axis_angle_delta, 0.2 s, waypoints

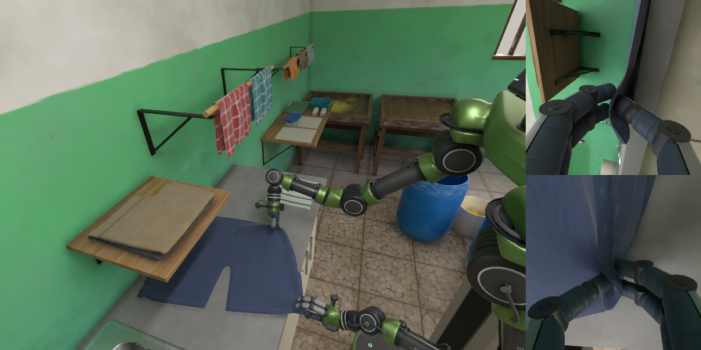R 680 -184 949, 0 0 -100, 19 -98 0, 0, tips 0 -7 142, 12 9 145, -12 9 145. L 488 146 930, 99 -1 15, 15 1 -99, 0, tips 0 7 146, 12 -6 147, -12 -8 148. Base. Camera 392 667 1838, 30 -77 -56, -94 -33 -5

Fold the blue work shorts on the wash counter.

right position: -2.4 -0.4 1.8; rotation: 0.18 -0.95 -0.24 4.1; thumb: 0.0 1.2 -0.5; index: 0.0 -1.0 -0.5; middle: 0.0 -1.0 -0.4
left position: -0.7 0.1 3.3; rotation: -0.07 1.00 0.00 3.9; thumb: 0.0 -2.1 -1.2; index: 0.0 1.6 -0.8; middle: 0.0 1.9 -0.9
base: 0.0 0.0 0.0
